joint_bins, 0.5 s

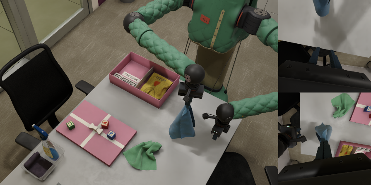R joints 102 7 -86 76 -81 98 47, 813 189 1129, 1 0 -100, 41 -91 1, 2. L joints 100 59 -105 105 93 -82 -45, 766 365 924, 0 0 -100, -100 1 0, 33. Torso joints 611. Base. Camera 1670 474 2324, -51 -34 -79, -56 83 1

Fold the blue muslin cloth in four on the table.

122 134 120 155 127 115 161 0 127 126 128 127 128 128 129 77 128 128 128 128
